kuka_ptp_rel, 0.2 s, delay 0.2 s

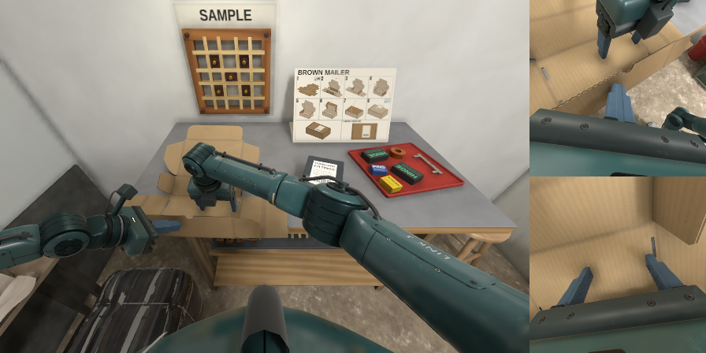R joints 68 -19 -77 44 52 -84 64, 513 140 866, 17 -1 -98, -5 -100 0, 85. L joints 58 81 -89 124 66 -19 2, 418 229 904, 53 -54 -65, -72 -69 -1, 0. Torso joints 416. Base. Head 0 42. Camera 110 -1 1351, 74 0 -67, 0 -100 0

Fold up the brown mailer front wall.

R: GRIP(85.9)
L: PTP_REL {A1 -7.74, A2 0.29, A3 3.45, A4 5.22, A5 -21.94, A6 -6.74, A7 22.99}
